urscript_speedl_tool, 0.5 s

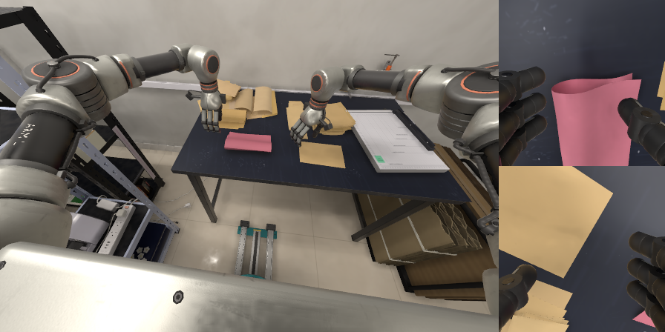R 241 482 532, -1 100 -1, -91 -1 -41, 76, tips 0 -48 145, 23 46 147, 0 46 147, -23 46 147. L -138 441 573, 0 100 0, 20 0 98, 60, tips 0 40 145, 23 -38 147, 0 -38 147, -23 -37 146. Camera 1321, 0 79 62, 100 0 0

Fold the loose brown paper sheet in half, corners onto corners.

speedl(in_tool([0.039, -0.057, 0.025, 0.00, -0.01, 0.69]), a=5) # right
rq_move(101) # right
set_thumb([0.000, 0.000, 0.000]) # right
set_index([0.000, 0.000, 0.000]) # right
set_middle([0.000, 0.000, 0.000]) # right
set_ring([0.000, 0.000, 0.000]) # right
speedl(in_tool([0.000, 0.000, 0.000, 0.00, 0.00, 0.00]), a=5) # left
rq_move(135) # left
set_thumb([0.000, 0.000, 0.000]) # left
set_index([0.000, 0.000, 0.000]) # left
set_middle([0.000, 0.000, 0.000]) # left
set_ring([0.000, 0.000, 0.000]) # left
